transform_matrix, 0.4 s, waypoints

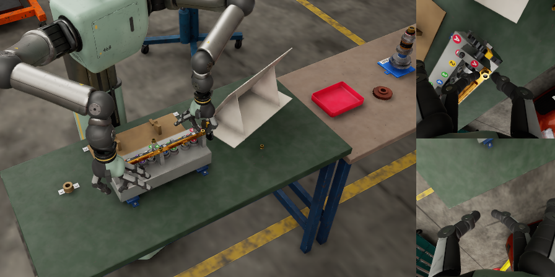R 576 -375 320, 1 1 -100, 58 81 1, 20, tips 0 -19 145, 23 103 129, 0 18 147, -23 103 129. L 472 99 165, 0 -1 -100, 93 36 0, 20, tips 0 20 145, 23 -103 129, 0 -18 147, -23 -102 129. Base. Camera 1395 -801 1438, -49 49 -72, 71 70 0
right matrix: -0.813 0.582 0.009 0.576 0.582 0.813 0.007 -0.375 -0.003 0.011 -1.000 0.320; gripper: 0.020; thumb: 0.000 -0.019 0.145; index: 0.023 0.103 0.129; middle: 0.000 0.018 0.147; ring: -0.023 0.103 0.129
left matrix: -0.364 0.931 0.004 0.472 0.931 0.364 -0.006 0.099 -0.007 0.001 -1.000 0.165; gripper: 0.020; thumb: 0.000 0.020 0.145; index: 0.023 -0.103 0.129; middle: 0.000 -0.018 0.147; ring: -0.023 -0.102 0.129
base: 0.000 0.000 0.000

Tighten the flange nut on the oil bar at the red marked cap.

right matrix: -0.813 0.582 0.009 0.576 0.582 0.813 0.008 -0.374 -0.003 0.012 -1.000 0.320; thumb: 0.000 -0.019 0.144; middle: 0.000 0.019 0.147
left matrix: -0.971 0.238 0.002 0.472 0.238 0.971 -0.009 0.098 -0.004 -0.008 -1.000 0.166; ring: -0.023 -0.103 0.129
